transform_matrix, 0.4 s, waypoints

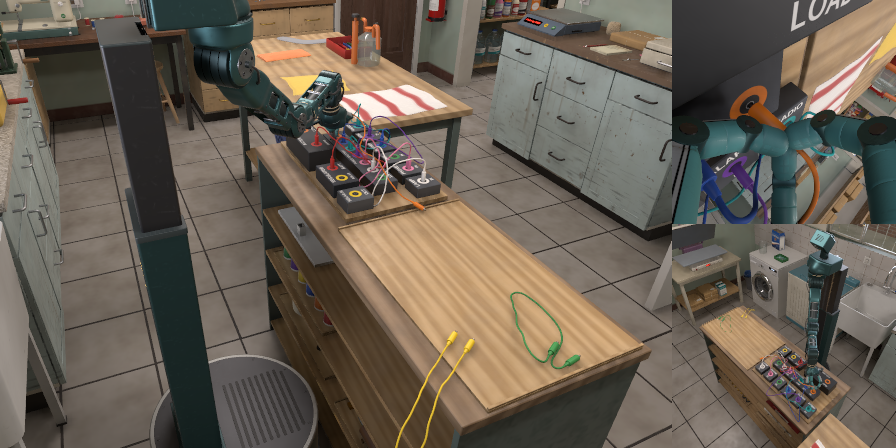R 545 457 974, 46 64 -62, 37 50 79, 0, tips 0 -6 133, 8 5 138, -8 5 138. Base. Camera -169 -1163 1717, 34 77 -54, 92 -40 1
matrix: -0.810 0.369 0.456 0.545 0.587 0.497 0.640 0.457 0.010 0.786 -0.619 0.974; gripper: 0.000; thumb: 0.000 -0.006 0.133; index: 0.008 0.005 0.138; middle: -0.008 0.005 0.138
base: 0.000 0.000 0.000

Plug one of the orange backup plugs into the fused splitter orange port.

matrix: -0.810 0.375 0.451 0.544 0.586 0.504 0.634 0.456 0.011 0.778 -0.628 0.958; thumb: 0.000 0.001 0.128; index: -0.011 -0.006 0.120; middle: 0.011 -0.006 0.121
